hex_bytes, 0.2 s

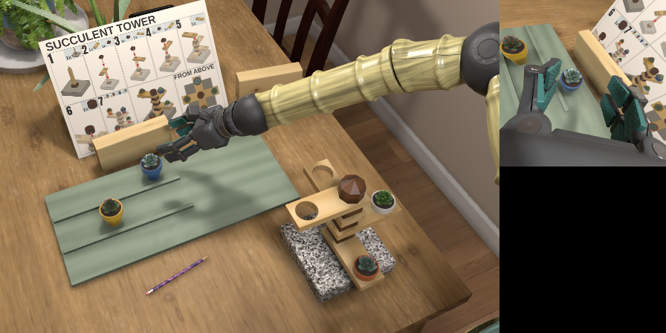R -154 977 864, -78 59 20, 25 -1 97, 70. Camera 1123, 2 78 63, 100 -2 0

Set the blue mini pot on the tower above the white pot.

86176C9B078780B86460F
